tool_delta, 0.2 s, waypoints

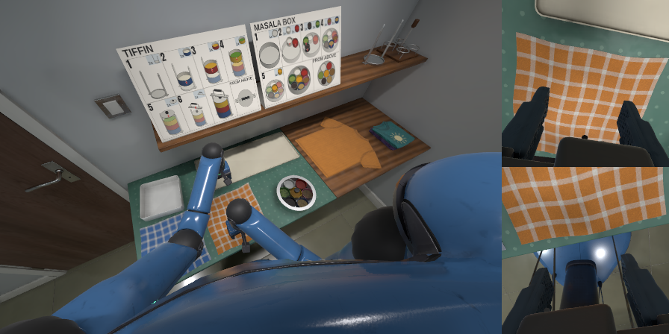R -36 739 187, 0 100 0, 91 0 41, 70. L -139 740 410, 0 100 0, 91 0 42, 70. Base. Camera 910, 0 83 56, 100 0 0

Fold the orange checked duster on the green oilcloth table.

R501501528 L499502527 B500500500
